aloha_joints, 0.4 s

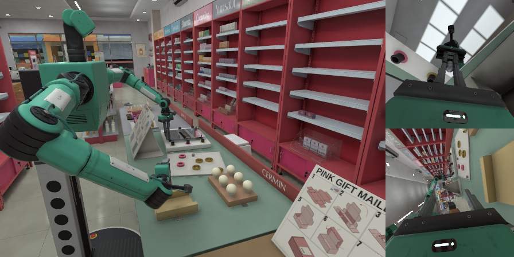R joints 56 86 -100 104 3 56 -46, 412 -350 183, 22 96 -16, 1 -16 -99, 74. L joints 90 78 -124 99 83 -56 -33, 468 536 67, 2 1 -100, -84 -54 -2, 19. Torso joints 754. Base. Camera 370 -1176 618, 16 94 -30, 98 -18 -2
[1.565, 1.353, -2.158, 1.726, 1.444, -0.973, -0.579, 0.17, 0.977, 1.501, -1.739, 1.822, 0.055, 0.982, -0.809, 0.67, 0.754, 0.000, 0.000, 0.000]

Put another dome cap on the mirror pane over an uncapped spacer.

[1.582, 1.369, -2.144, 1.745, 1.444, -1.006, -0.580, 0.31, 0.977, 1.503, -1.739, 1.824, 0.054, 0.982, -0.809, 0.67, 0.753, 0.000, 0.000, 0.000]
